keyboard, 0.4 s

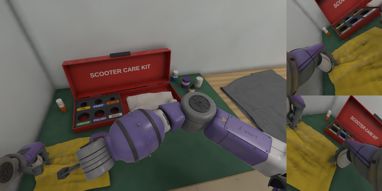R -153 520 240, -1 100 1, -29 -1 96, 0, tips 12 50 118, 21 43 123, 4 61 126, -13 47 122. L -340 521 207, 0 100 0, 29 0 -96, 0, tips 12 -52 118, 21 -44 123, 2 -58 126, -12 -48 121. Base. Camera 550, 0 68 73, 100 0 0

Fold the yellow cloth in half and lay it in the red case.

R> d1 r20 w1 middle -1 -1 -1 L> d2 r20 w1 thumb 0 -1 -1 index 0 2 -1 ring 0 2 0
